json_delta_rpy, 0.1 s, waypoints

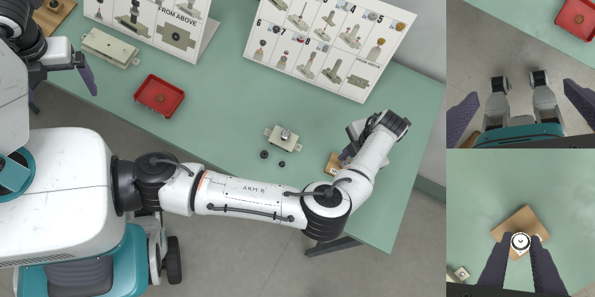R 125 -755 53, 0 0 -100, -98 -18 0, 28. L 302 -39 285, 0 0 -100, 0 -100 0, 128. Base. Camera -147 -298 1044, 34 -10 -94, -14 -99 6

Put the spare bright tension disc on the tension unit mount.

{"right": {"position": {"x": 14.1, "y": 20.8, "z": 26.4}, "rotation": {"roll": -0.1, "pitch": 0.0, "yaw": 7.0}, "grip": 0.18}, "left": {"position": {"x": -0.1, "y": 0.3, "z": -0.7}}, "base": {"forward": -0.6, "left": 0.1, "turn_left": 0.0}}
